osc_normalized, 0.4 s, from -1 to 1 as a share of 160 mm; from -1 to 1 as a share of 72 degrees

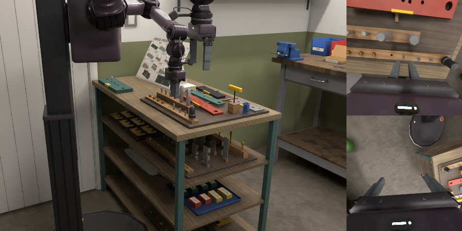R 339 -372 1156, 0 0 -100, 0 100 0, 110. L 400 99 918, 0 0 -100, 24 -97 0, 22. Base. Camera -51 -1409 1361, 27 91 -33, 96 -28 1

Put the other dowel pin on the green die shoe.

[0.000, 0.000, 0.000, 0.000, 0.000, 0.000, -1.00, -0.006, -0.002, -0.030, 0.000, 0.000, 0.000, 0.60, 0.000, 0.000, 0.000]
